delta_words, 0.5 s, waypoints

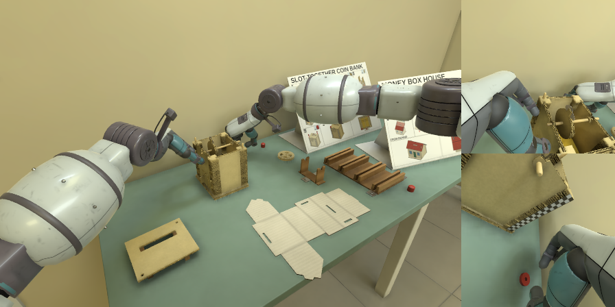R 7 484 879, -2 91 41, -100 -1 -2, 21, tips 24 27 135, 26 83 134, 9 54 91. L -132 383 658, 61 71 35, 49 0 -87, 29, tips 21 -24 153, 22 -92 155, 9 -54 93. Base. Camera 517, -3 51 86, 100 6 0

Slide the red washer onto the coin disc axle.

R down 5 near 1 tipaway 0 close 2t500504498i500502500m499500502 L down 1 open 1t500500500i499501500m500500499 B500500500
